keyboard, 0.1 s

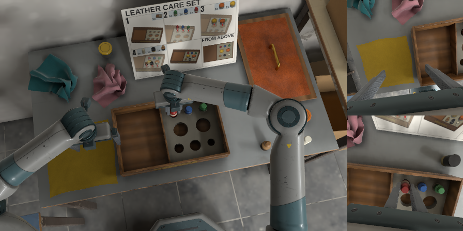R 9 1200 393, 0 100 0, 99 0 17, 29. L -247 1130 247, 0 100 0, 99 0 17, 128. Base. Camera 1264, 1 95 30, 100 -1 0

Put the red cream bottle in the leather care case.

R> d1 x6
